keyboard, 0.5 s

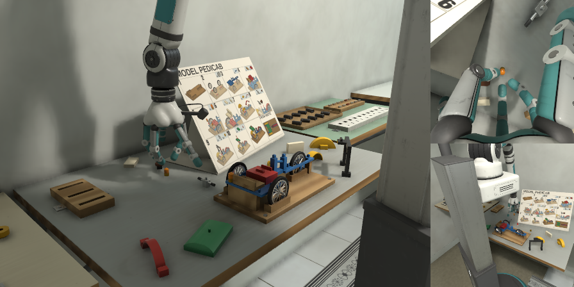R -128 336 905, 0 100 0, -87 0 -50, 24, tips 0 -20 146, 111 -36 131, 12 16 146, -11 16 146, -113 -37 129. Base. Camera 388, 0 31 95, 100 0 0

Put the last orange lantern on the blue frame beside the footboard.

> a2 f26 q1
